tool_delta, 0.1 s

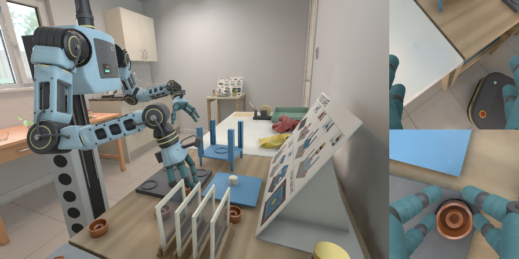R -38 308 524, 32 95 -5, -17 0 -99, 19, tips 19 -20 129, 19 16 128, -19 28 131, -19 -27 131. L -62 219 1021, 27 71 -65, -89 -7 -45, 112, tips 19 66 131, 19 -66 131, -19 -66 131, -19 66 131. Base. Camera 349, -2 26 96, 100 6 0

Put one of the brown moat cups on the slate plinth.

R501500500500500500537t500480502i500524503m500512500r500488500 L500500500
